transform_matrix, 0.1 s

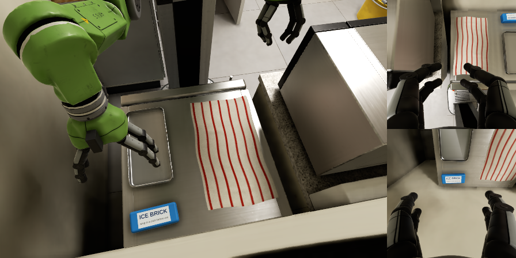R 691 -323 315, 29 -1 -96, 2 100 0, 126, tips 18 -74 147, 18 74 147, -18 74 147, -18 -74 147. L 422 155 307, 46 -5 -88, -9 -100 1, 41, tips 18 31 146, 18 -27 146, -18 -27 146, -18 27 146. Base. Camera 857 -208 743, -43 11 -90, 25 97 0
right matrix: -0.956 0.024 0.293 0.691 0.023 1.000 -0.008 -0.323 -0.293 -0.001 -0.956 0.315; gripper: 0.126; thumb: 0.018 -0.074 0.147; index: 0.018 0.074 0.147; middle: -0.018 0.074 0.147; ring: -0.018 -0.074 0.147
left matrix: 0.881 -0.093 0.464 0.422 -0.079 -0.996 -0.049 0.155 0.466 0.006 -0.885 0.307; gripper: 0.041; thumb: 0.018 0.031 0.146; index: 0.018 -0.027 0.146; middle: -0.018 -0.027 0.146; ring: -0.018 0.027 0.146
base: 0.000 0.000 0.000

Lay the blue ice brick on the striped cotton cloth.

right matrix: -0.942 0.024 0.334 0.728 0.024 1.000 -0.006 -0.312 -0.334 0.003 -0.943 0.324
left matrix: 0.869 -0.093 0.487 0.414 -0.082 -0.996 -0.045 0.165 0.489 -0.001 -0.872 0.313; gripper: 0.044; thumb: 0.018 0.029 0.146; index: 0.018 -0.030 0.147; middle: -0.018 -0.030 0.147; ring: -0.018 0.030 0.147
